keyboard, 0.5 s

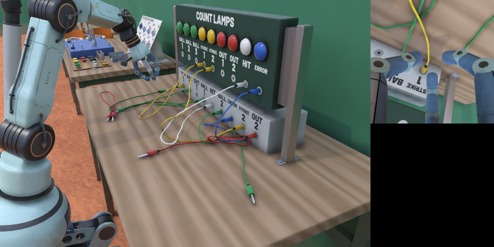R -153 367 1240, 40 91 6, -28 6 96, 32, tips 0 -24 146, 20 12 146, -21 12 147. Base. Camera 473, -1 43 90, 100 3 0

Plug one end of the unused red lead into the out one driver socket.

> a31 r3 s33 e40 l1
